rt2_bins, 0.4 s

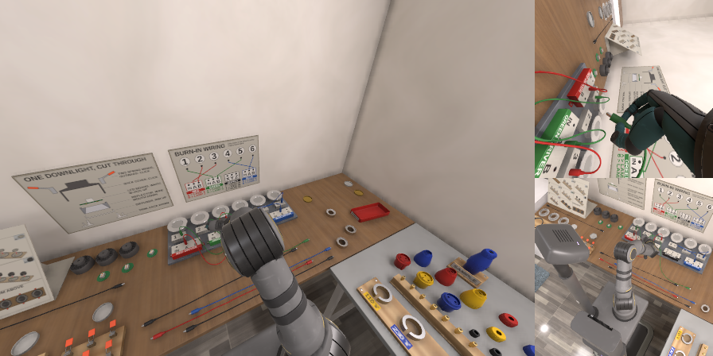R 561 110 165, 70 0 -72, 29 92 28, 0, tips 16 29 90, 16 47 91, 5 38 52. Base. Camera 20 122 757, 75 -34 -57, -42 -91 0

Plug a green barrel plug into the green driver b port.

0 157 103 126 94 96 162 255 128 125 130 127 130 130 128 128 128 128 128 128
